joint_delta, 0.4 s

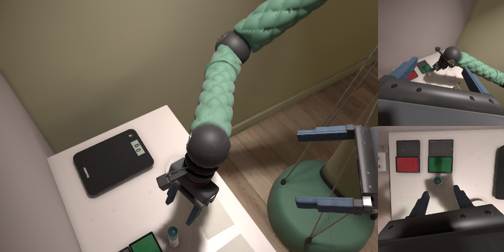R joints 37 23 -45 100 -150 91 33, 821 -67 157, 38 8 -92, 24 -97 2, 60. L joints 80 59 -90 136 26 -38 -119, 672 75 439, 66 -64 -39, -70 -71 0, 110. Torso joints 903. Camera 951 182 858, -32 -51 -80, -85 52 0

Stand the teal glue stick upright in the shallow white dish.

R505481493456505487492500 L500500500501500499500500
